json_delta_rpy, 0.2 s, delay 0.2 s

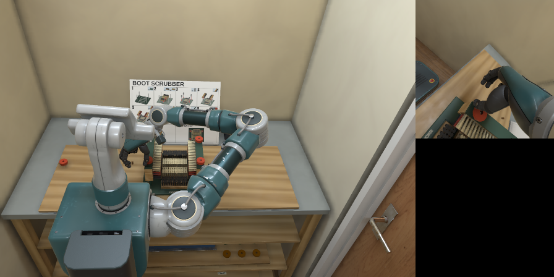R 419 2 163, -1 -1 -100, -18 98 -1, 41, tips 22 18 125, 24 74 125, 6 74 126, -10 41 65, -21 40 59. Base. Camera -424 -153 996, 76 -9 -64, -6 -100 7

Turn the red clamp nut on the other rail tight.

{"arm": {"position": {"x": 7.3, "y": -16.2, "z": 0.6}, "grip": 0.37, "thumb": {"thumb_x": -0.9, "thumb_y": -0.6, "thumb_z": -0.3}}, "base": {"forward": 0.3, "left": 0.2, "turn_left": 0.0}}
